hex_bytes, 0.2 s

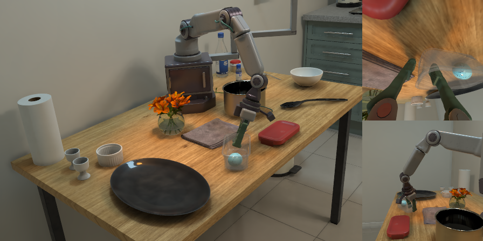R 145 622 1199, -37 92 -14, -12 -20 -97, 32. Camera 657, -3 40 91, 100 8 0

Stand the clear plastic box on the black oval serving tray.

7FF80080080481C805FF3
